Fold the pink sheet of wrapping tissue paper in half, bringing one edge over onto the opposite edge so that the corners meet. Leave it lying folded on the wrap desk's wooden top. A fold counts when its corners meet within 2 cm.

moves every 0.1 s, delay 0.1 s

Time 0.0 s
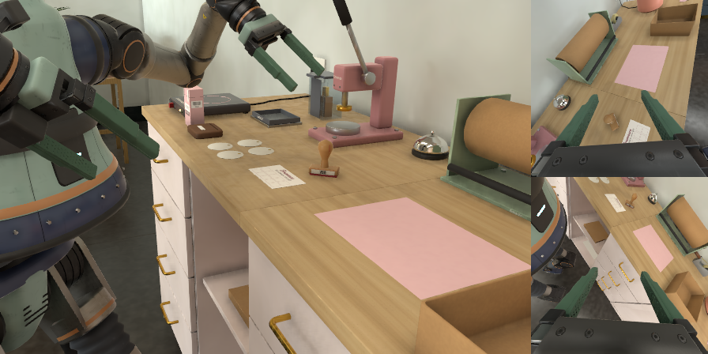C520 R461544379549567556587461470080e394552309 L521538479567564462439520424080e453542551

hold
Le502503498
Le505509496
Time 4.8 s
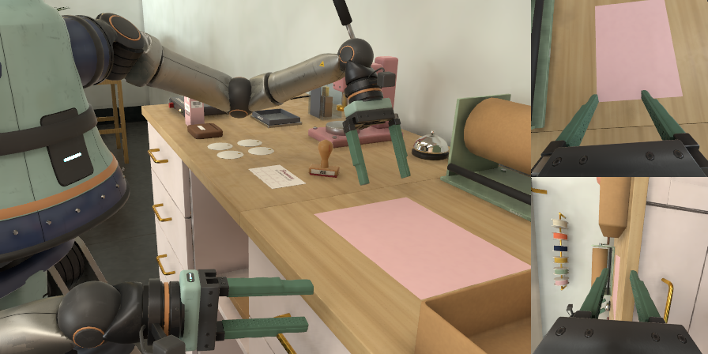C520 R514586370597510520491600496039e386593352 L555581457520587454408500460080e486554520

R509509503 L500519496
R506507502501500498500 L500515497
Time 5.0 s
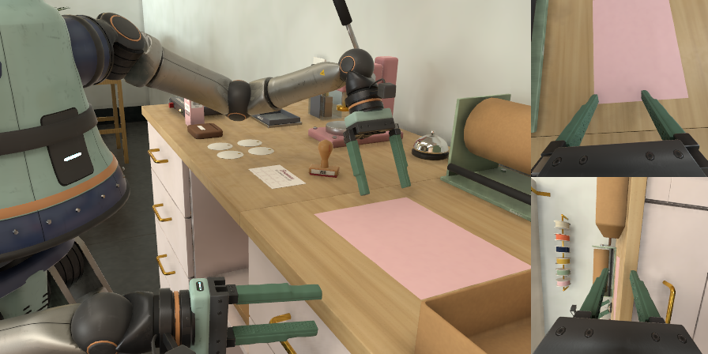C520 R517588371598506520495600498039e388593353 L555586456520587454408500461080e486555520

R503503502 L500511499
L500507500
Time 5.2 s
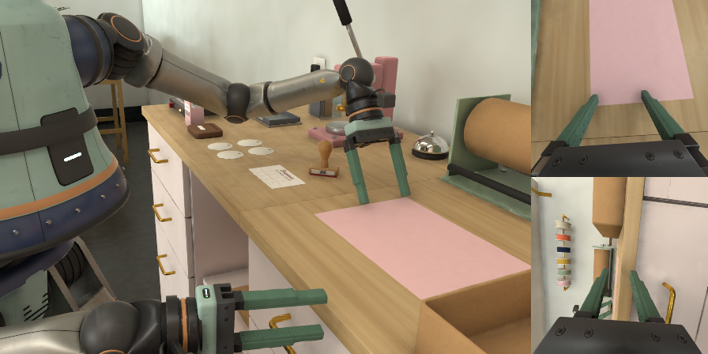C520 R518590371598504520496600499039e389593352 L555589455520587454408500461080e485557520

L500506501
hold
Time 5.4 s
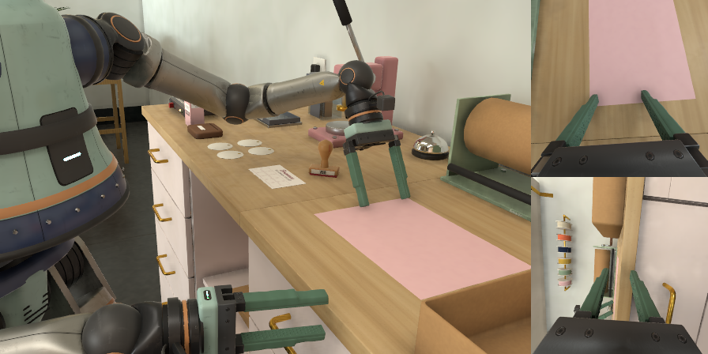C520 R519590371598503520497600499039e389592352 L555589455520586453408500461080e485557520

hold
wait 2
R502500501
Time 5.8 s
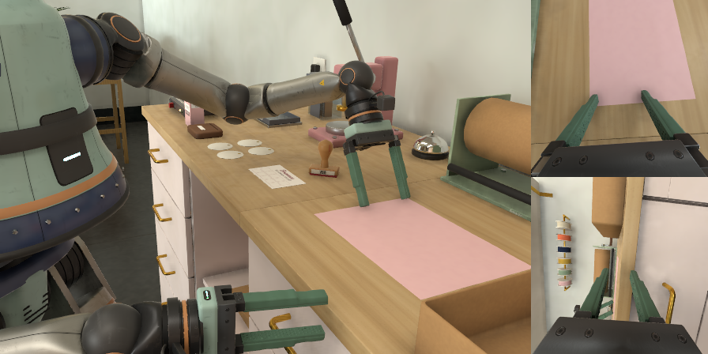C520 R518590371598504520497600499039e389593352 L555589455520586453408500461080e485557520

hold
hold
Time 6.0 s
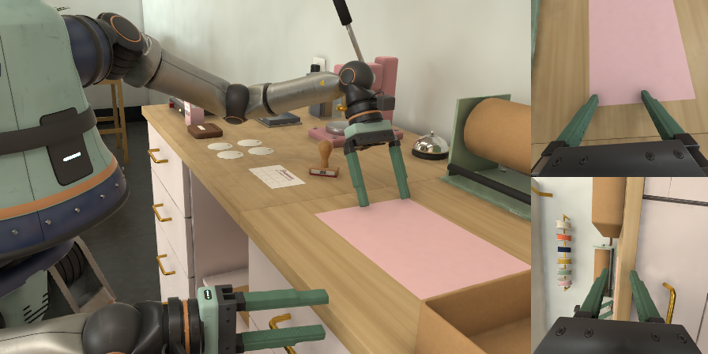C520 R519589372598504520497600499039e389593352 L555589455520586453408500461080e485557520

hold
L491506497
L482506492
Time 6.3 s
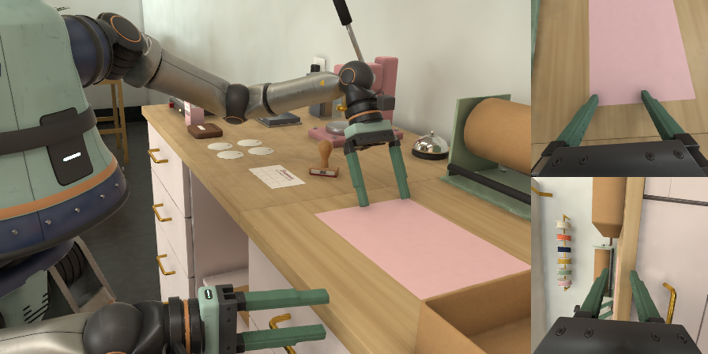C520 R519590372598504520497600499039e389593352 L555589455520586453408500461080e485557520

L472506488
L466506485e488509508
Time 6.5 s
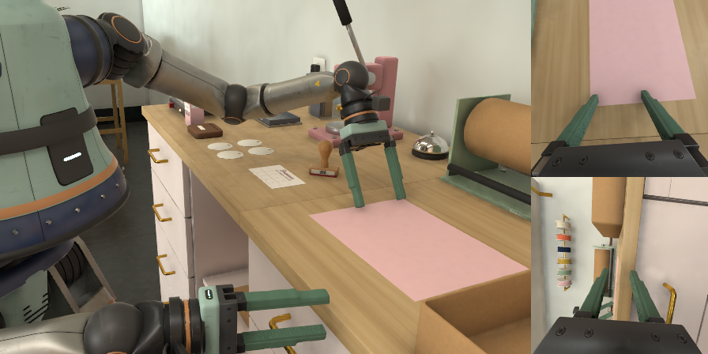C520 R519590372598504520497600499039e389593352 L552589453520586453408500461080e483558521

L462506484
L462507484
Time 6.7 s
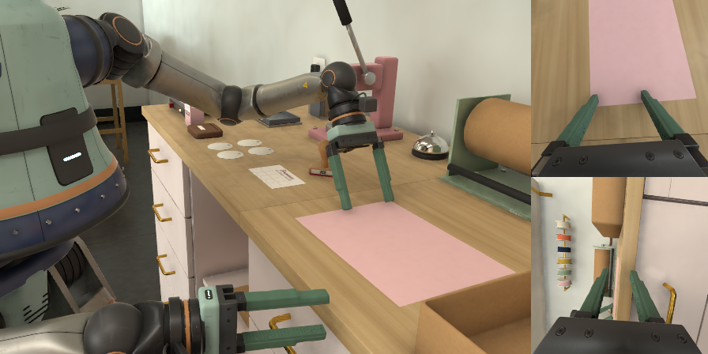C520 R519590372598504520497600499039e389593352 L545589450520586453408500460080e481559523

L462507484
L463507485
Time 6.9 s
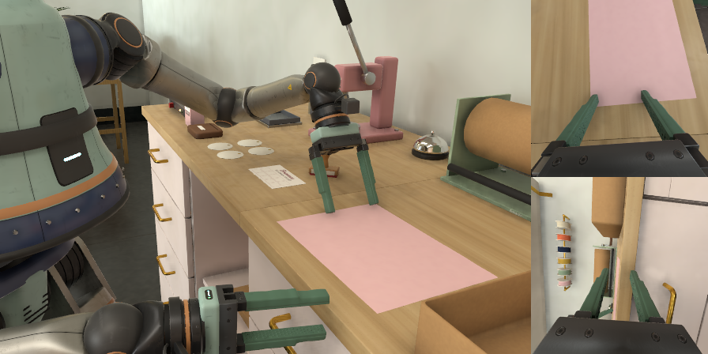C520 R519590372598504520497600499039e389593352 L537589447520586453408500460079e478560525

L466507486
L471507488
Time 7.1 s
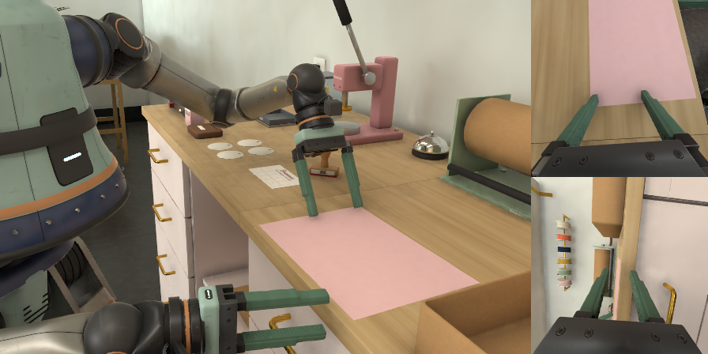C520 R519590372598504520497600499039e389593352 L529589444520586453408500460079e477561527

L477507491502501501500
L483507494
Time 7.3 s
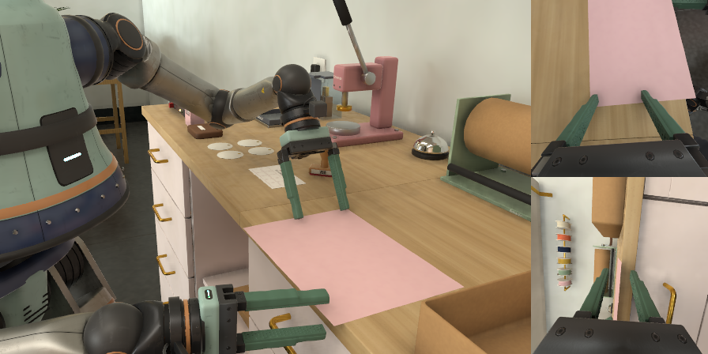C520 R519590372598504520497600499039e389593352 L523589441520586453408500460079e476562527

L490507497
hold
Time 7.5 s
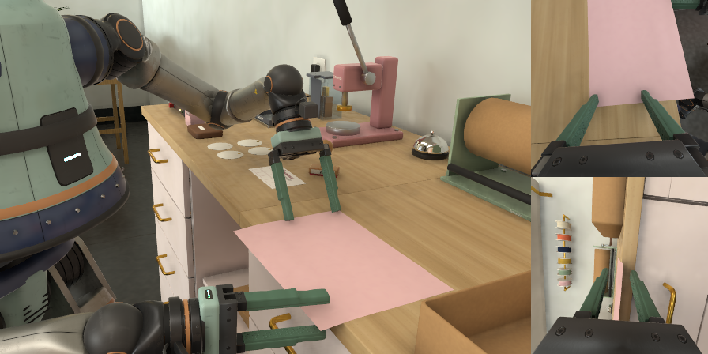C520 R519590372598504520497600499039e389593352 L520589440520586453408500460080e475562527

hold
hold
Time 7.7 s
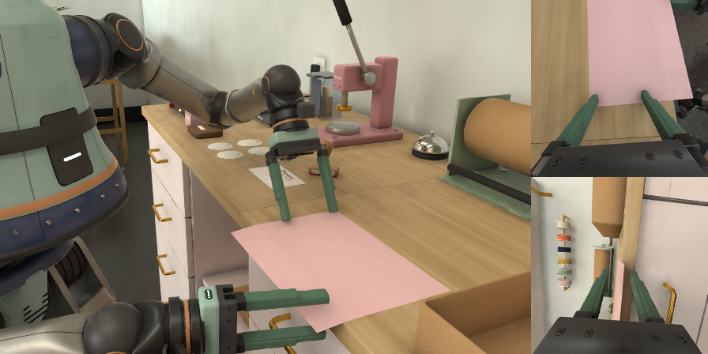C520 R519590372598504520497600499039e389593352 L519589440520586453408500460080e475562527

R500501500500500500461
hold
hold
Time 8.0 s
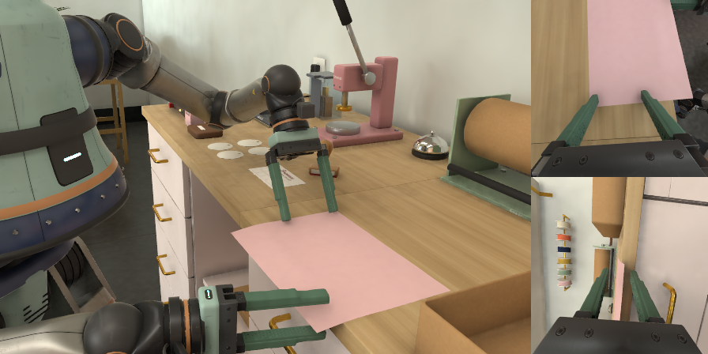C520 R519590372598504520497600499037e389593352 L519589440520586453408500460080e475562527

hold
hold
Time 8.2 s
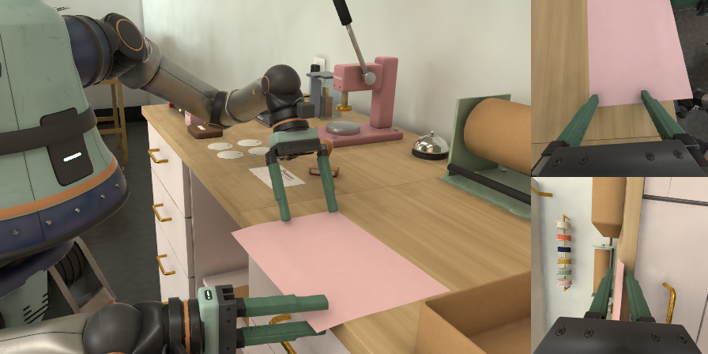C520 R519590372598504520497600499019e389593352 L519589440520586453408500460080e475562527

hold
hold
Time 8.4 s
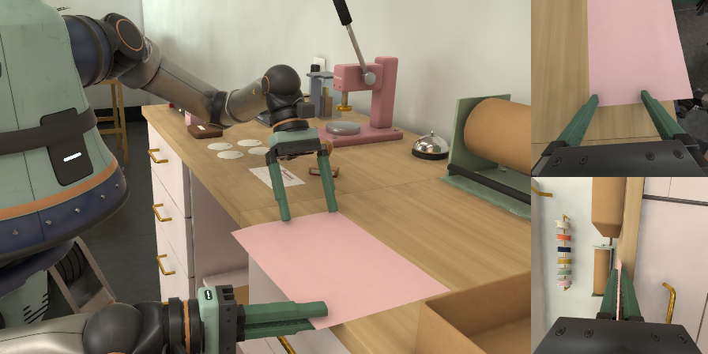C520 R519590372598504520497600499002e389593352 L519589440520586453408500460080e475562527

hold
R501497500497500499500
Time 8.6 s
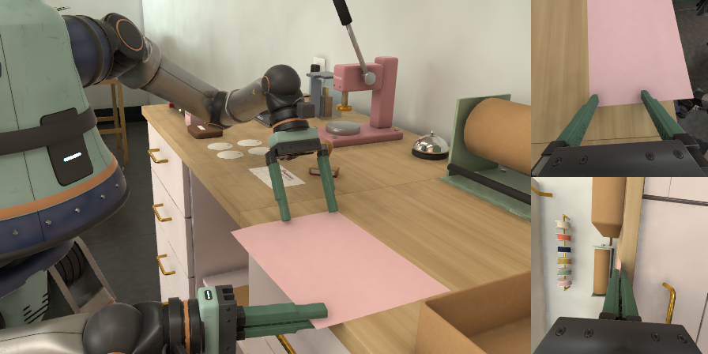C520 R519590372598504520497600499002e389593352 L519589440520586453408500460080e475562527

R500491500492500496500
R500485501487500494500
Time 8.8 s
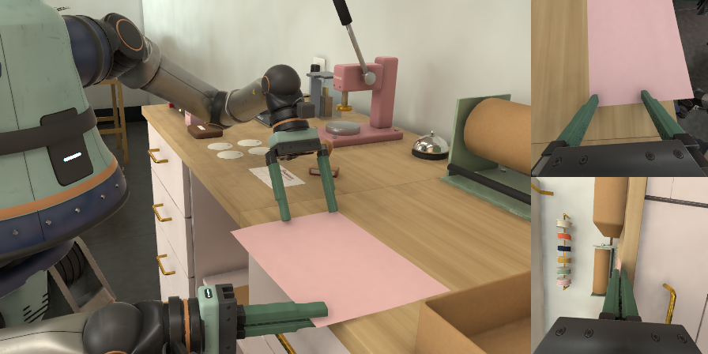C520 R519589372598503520498600495002e389593352 L519589440520586453408500460080e475562527

R500482502484499493500e501501503
R501481504483499493500e503501502 L499507501502500501500
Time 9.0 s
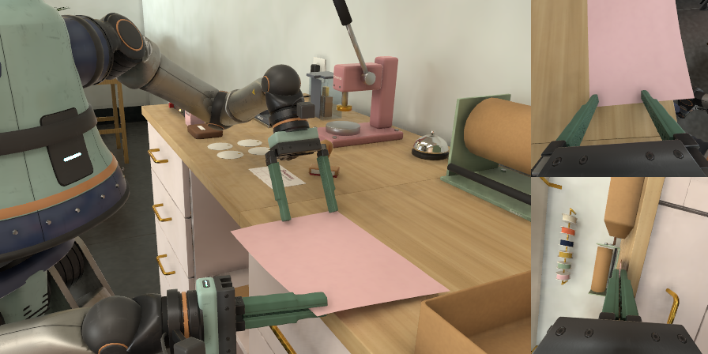C520 R519585372598500520503599484002e389593352 L519589440520586453408500460080e475562527

R502481506482499493500e505499498 L500507502502499501500
R503481508482498493500e507498497 L502507503
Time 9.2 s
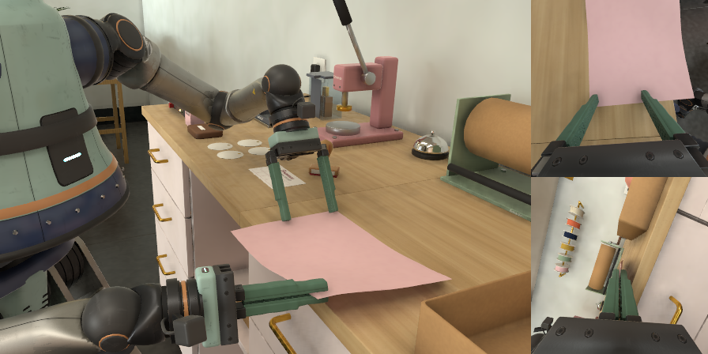C520 R519581373598498521508595471002e390593352 L519589440520586453408500460080e475562527

R504481510483498492500e508498496 L504507505501499500500
R505482511483497492500e509498497 L506507507501498500500
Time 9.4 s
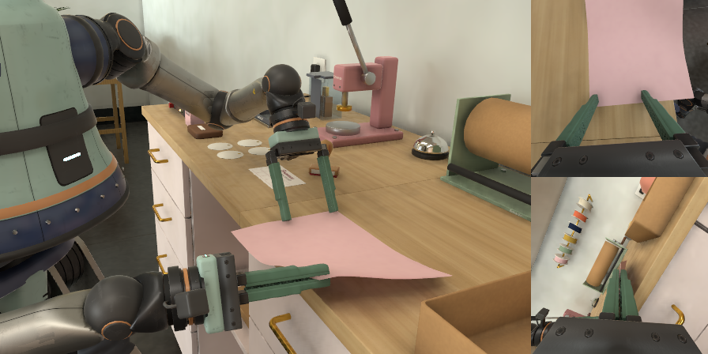C520 R519576375597496523513590459002e391592352 L520589440520586453408500460080e475562527

R505483513482497492500e511497495 L506507507
R506483515482497492500e512496494 L507507507502498501500
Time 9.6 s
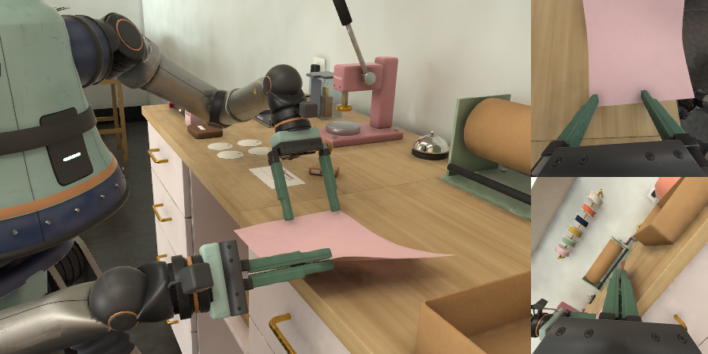C520 R521572377596494525519583448002e393592351 L521589441521586453409500459080e475562528

R506484516483497492500e513496494 L507507508502497501500
R506486517483496492500e514495492 L508507509
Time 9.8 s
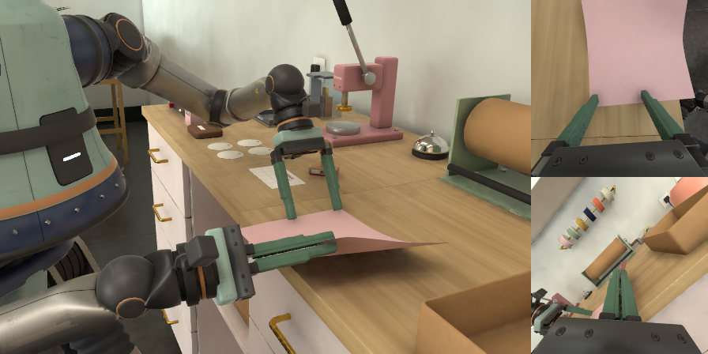C520 R522569381595492529525574437002e396591350 L522589442521586454409499458080e475562528

R506487517483496492500e515494490 L508507509502497501500
R506487519483496492500e515493492 L509507509502497501500
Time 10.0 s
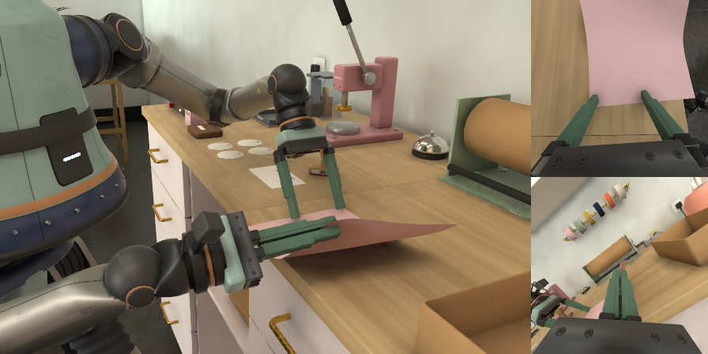C520 R523566384594490533531563429002e399590349 L524589443522586454410499456080e475561528

R506488520483496492500e515492492 L509507509501497500500
R505490520483496491500e516491490 L509507509501497500500
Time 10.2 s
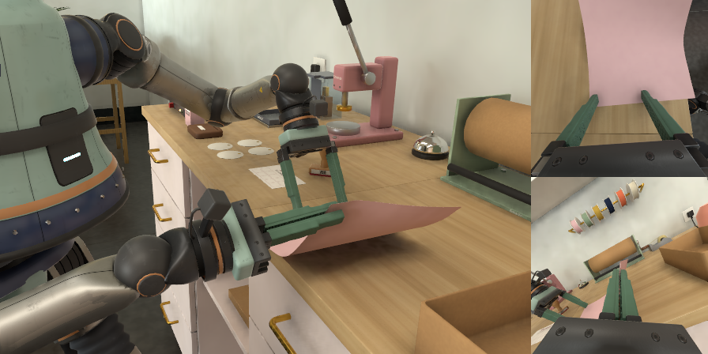C520 R524563389592489537537552423002e403589347 L525589445523586454411500455080e475561529

R504491520483496491500 L509507510502497501500
R503492521483496492500 L508507509502497501500
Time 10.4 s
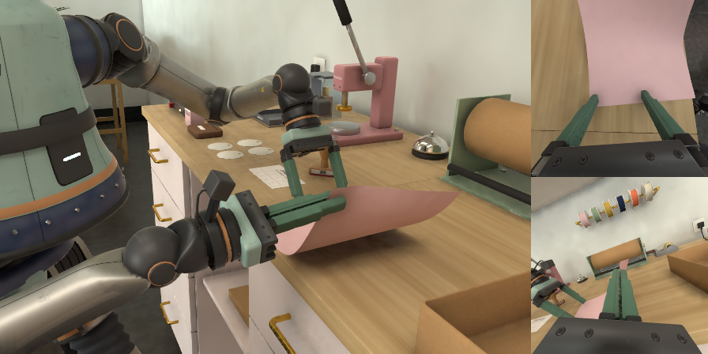C520 R525560393590488541542538418002e406587345 L527589446524586455412500453080e474561529

R503492521483496491500 L508507509502497501500
R502494521484496491500 L508507509501497501500
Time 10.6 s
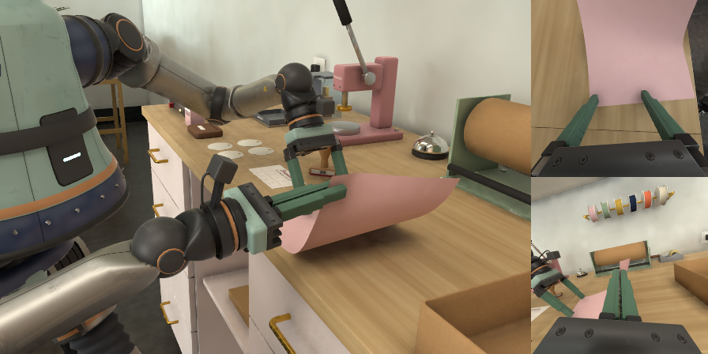C520 R526558398588488545547524415002e409585343 L529589447524586455413499451080e475560530

R501495521484496491500e513492495 L508506508
R499496521483496491500e512492496 L507506507502498501500
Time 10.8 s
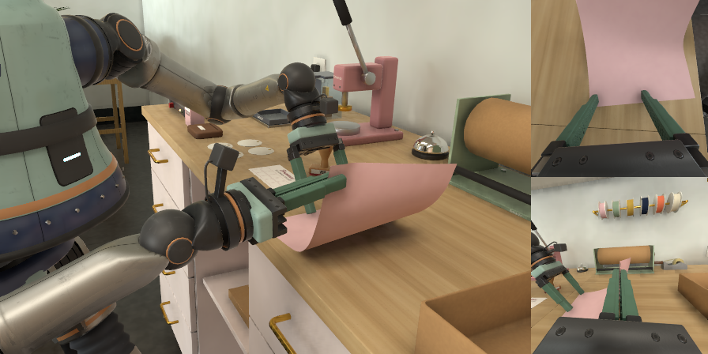C520 R526557402586488549550510414002e413583342 L530589449525586455413499450080e474560530

R499497520483496491500e512490494 L506506507502497501500
R498498519484496490500e511490494 L506506507
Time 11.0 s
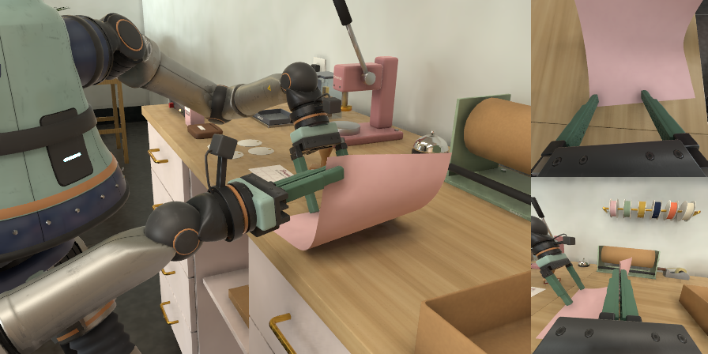C520 R526556407584489553553496415002e415581341 L531589450526586456414500449080e475560530

R496500519484496490500 L505506507501498500500
R495501518484496491500 L504506505
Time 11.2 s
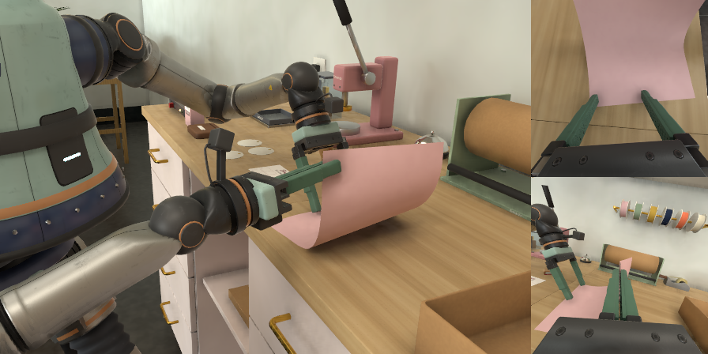C520 R525555411581489557555481418002e418579340 L533589451526586457415500448080e475559530

R494502517484497491500 L503506504
R493504517483497490500e505497500 L503506504502499501500
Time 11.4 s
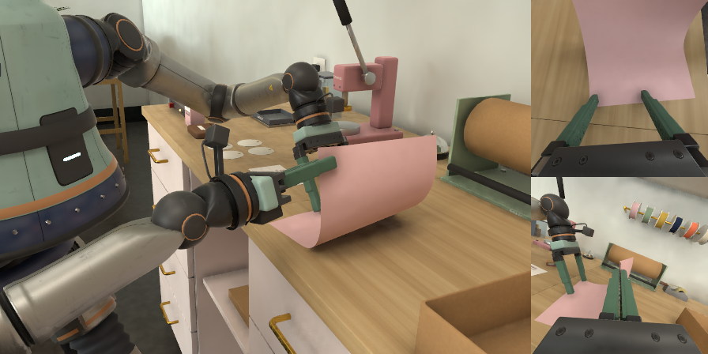C520 R524555415579491560555468423002e420577339 L533589451527586456415500447080e474559531

R492505516484497490500e503498500
R491505515484497490500e502498499
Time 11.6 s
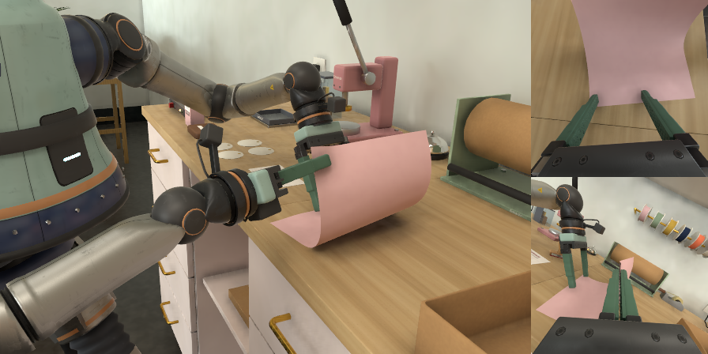C520 R523556418577493563554455429002e421577339 L534589452527586457415500447080e474559530

R491506514484497490500
R491507514484497490500
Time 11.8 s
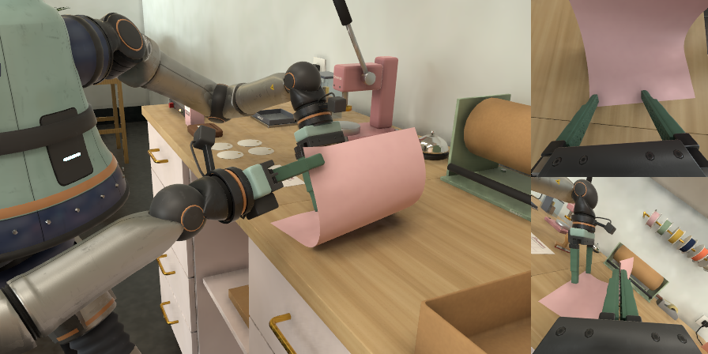C520 R520558421576495565551442436002e421576339 L534589452527586457415500447080e475559530

R492509513484497490500e501500501
R492511512484498490500e500502503
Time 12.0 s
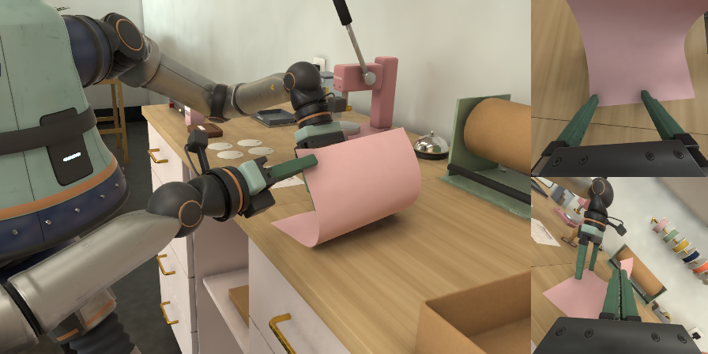C520 R518559424574497567547431445002e422575338 L534589452527586457415500447080e475559530

R492513513484497490500e501501502
R493514511484497490500
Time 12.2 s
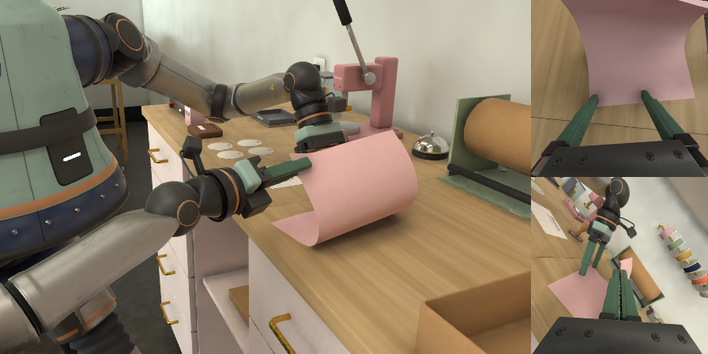C520 R517562427573500569543421455002e422576339 L534589452527586457415500447080e475559530

R494516510484497491500
R494518510483497490500e500501502
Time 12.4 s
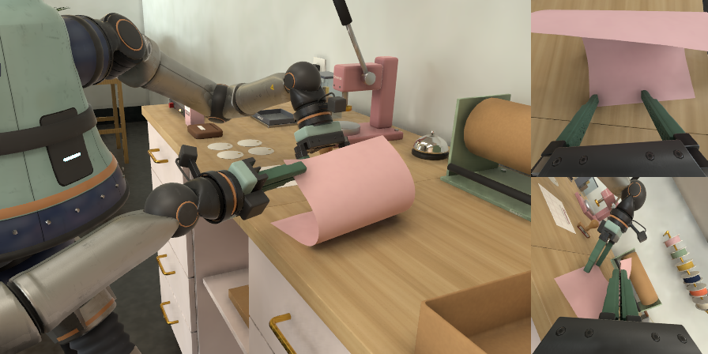C520 R515565430571504570538414466002e422576339 L534589452527586457415500447080e475559530

R495520509483497490500e498504505
R495521508484497490500e499504504
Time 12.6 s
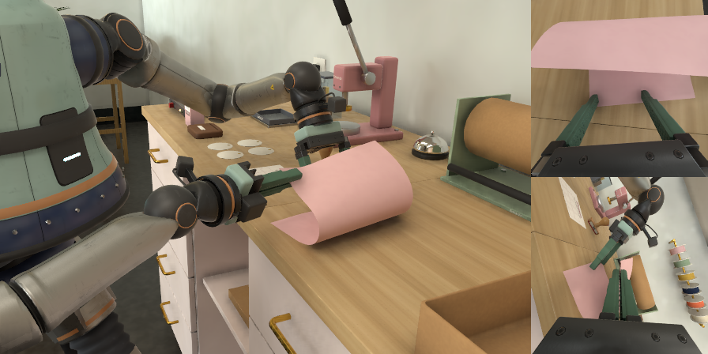C520 R514569432570508571532408478002e422576339 L534589452527586457415500447080e475559530

R496522507484497491500e500502502
R497524507485497491500e500502503
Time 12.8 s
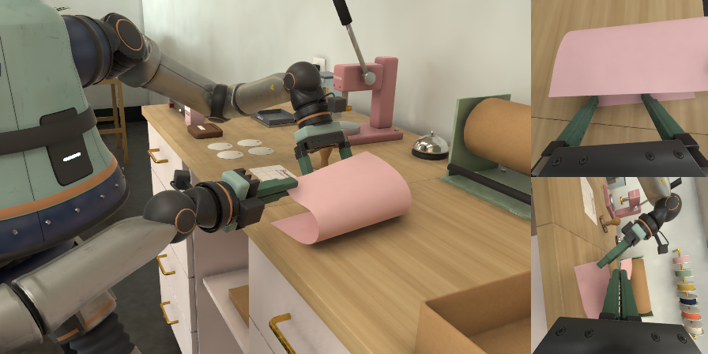C520 R513573433569511571525404491002e422577340 L534589452527586457415500447080e475559530

R497524506486497491500e499503503
R498517503490498493500e498503503
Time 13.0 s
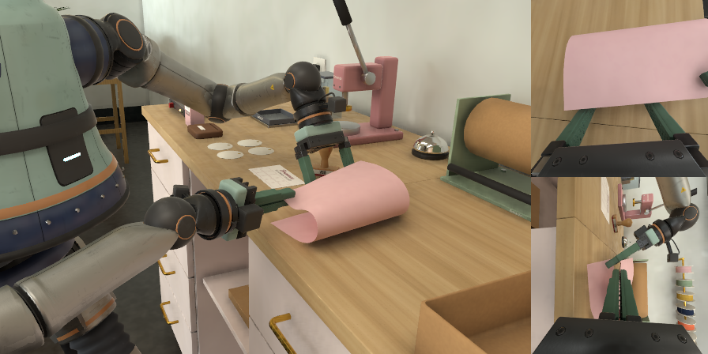C520 R512579435568515571519402502002e422578341 L534589452527586457415500447080e475559530

R500509501495499497500
hold
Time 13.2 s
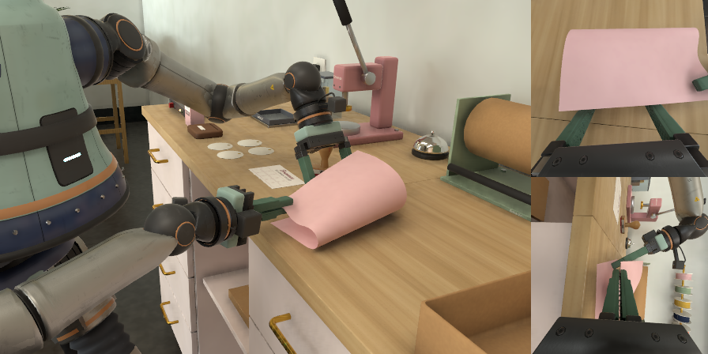C520 R511582435568516571514401509002e421578341 L534589452527586457415500447080e475559530

hold
hold
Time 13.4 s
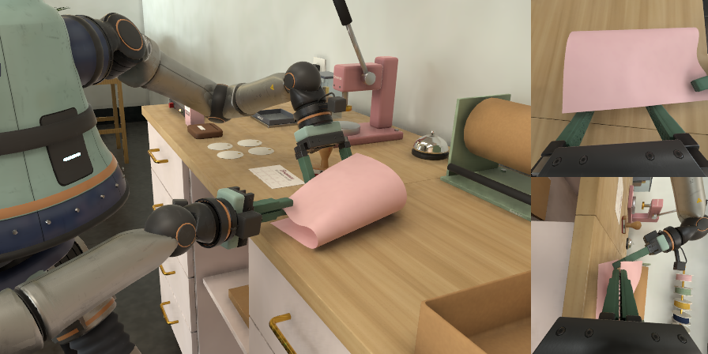C520 R511582435568516571514401509002e421578342 L534589452527586457415500447080e475559530

hold
hold
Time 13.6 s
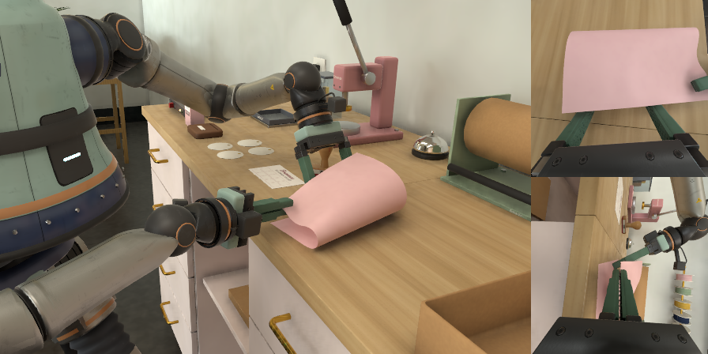C520 R511582435568516571514401509002e421578342 L534589452527586457415500447080e475559530

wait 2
R501508499
R502515498
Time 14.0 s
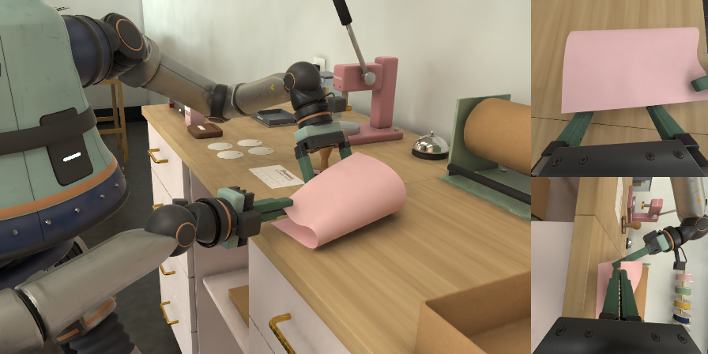C520 R511582435568516571514401509002e421578341 L534589452527586457415500447080e475559530

R502515498
R502511499
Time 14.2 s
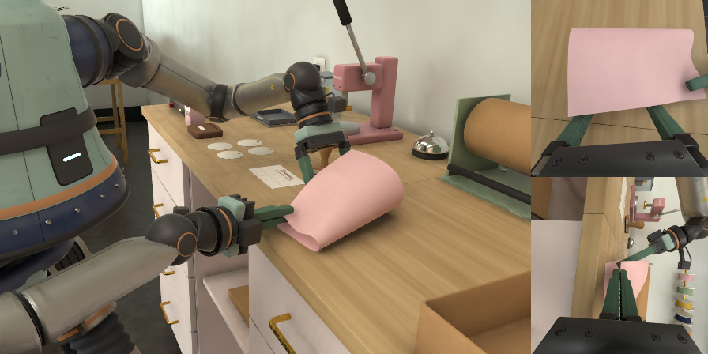C520 R512586434568516571514401509002e421578341 L534589452527586457415500447080e475559530

R501506500
hold
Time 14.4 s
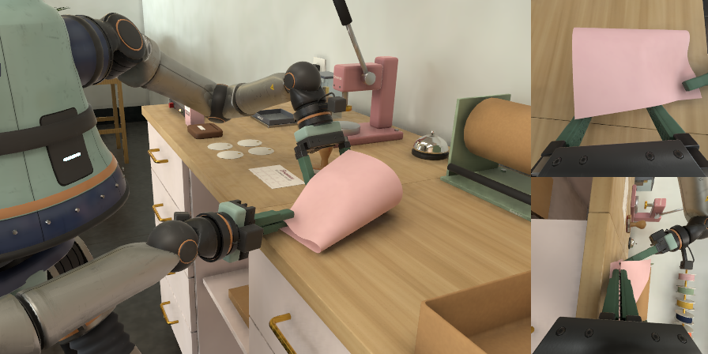C520 R512587434568516571513401509002e421578341 L534589452527586457415500447080e475559530

hold
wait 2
L499500503
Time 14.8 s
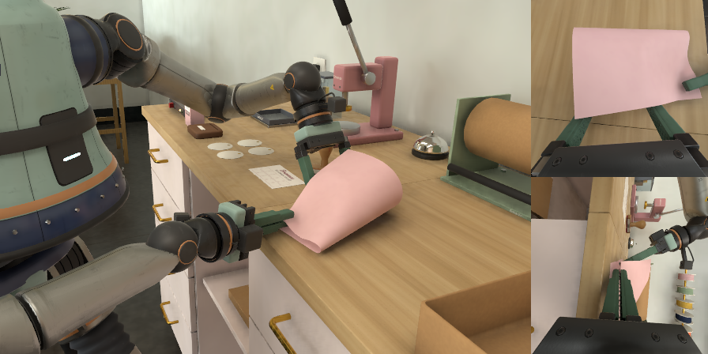C520 R512587434568515571513401509002e421578341 L534589452527586457415500447080e475559530

L497492507
L491483516
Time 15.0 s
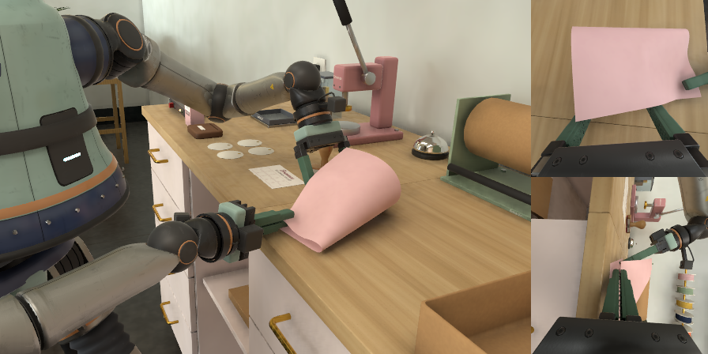C520 R512587434568515572513401508002e421578341 L533589453526587458416500446080e475559531

L483477524e485481525
L477470526e482475528
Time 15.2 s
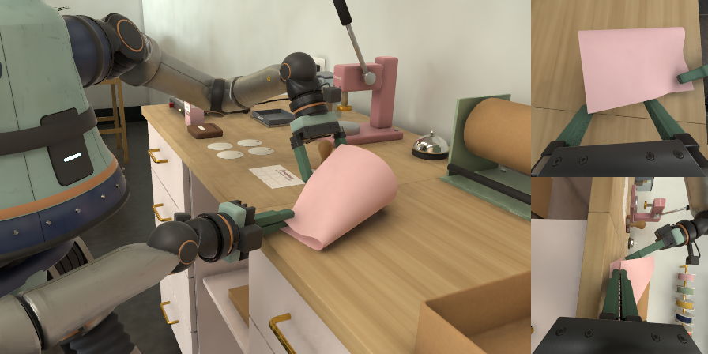C520 R512587434568515572513401508002e421578341 L531584457527587458416500446080e473556534

L476463521
L478457509
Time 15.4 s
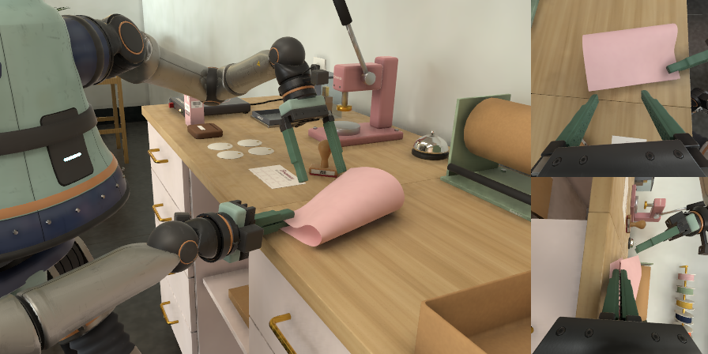C520 R512587434568515572513401509002e421578341 L526577462527587458416500446080e469551540

L482455497
L489461488500499501500
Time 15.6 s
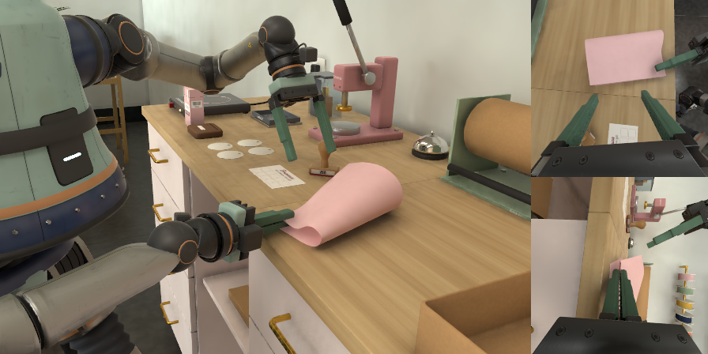C520 R512587434568515571513401509002e421578341 L521567464527587458416500446080e468545543

L494473485
L498486490
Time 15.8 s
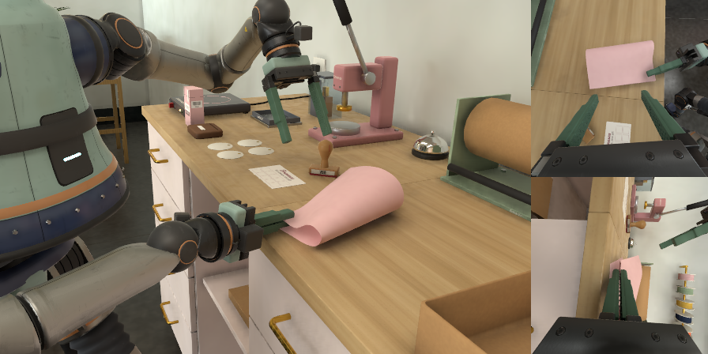C520 R512587435568515571513401509002e421578341 L519560461527587459416500445080e472544541

L500495496
hold
